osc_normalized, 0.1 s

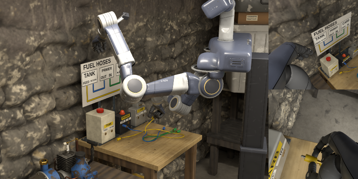R 488 -527 49, 44 11 -89, -47 -82 -34, 2, tips 18 34 106, 19 58 107, 7 45 62, -10 43 56, -22 42 50. L 536 76 583, -14 -43 -89, -78 60 -17, 96, tips 15 12 123, 21 -106 124, 4 -106 125, -13 -107 122, -28 -104 102. Base. Camera -56 1700 907, 27 -92 -28, -96 -28 0

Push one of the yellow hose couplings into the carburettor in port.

[0.007, -0.003, -0.003, 0.019, -0.001, 0.043, 0.99, 0.000, 0.000, 0.000, 0.000, 0.000, 0.000, 0.000, 0.000, 0.000, 0.000, 0.000, 0.000, 0.000, 0.000, 0.000, 0.000, 0.000, 0.000, 0.000, 0.000, 0.000, -1.00, 0.000, 0.000, 0.000, 0.000, 0.000, 0.000, 0.000, 0.000, 0.000, 0.000, 0.000, 0.000, 0.000, 0.000, 0.000, 0.000, 0.000, 0.000]
